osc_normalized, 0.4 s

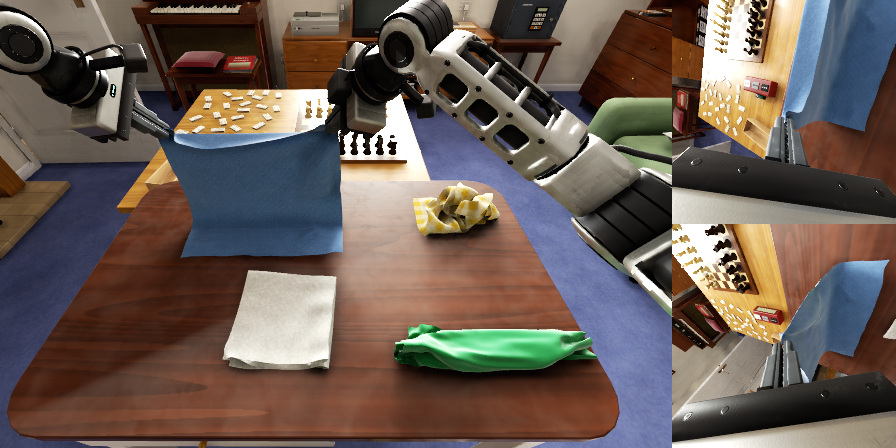R 595 5 1026, 52 42 -75, -82 0 -57, 2. L 593 298 1018, 56 -21 -80, -82 0 -57, 2. Base. Head 0 46. Camera 121 0 1275, 70 0 -72, 0 -100 0

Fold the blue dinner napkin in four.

[0.214, -0.002, -0.233, -0.003, -0.095, 0.004, 0.93, 0.209, -0.002, -0.237, -0.001, -0.087, -0.003, 0.93, 0.000, 0.000, 0.000, 0.000, 0.000]
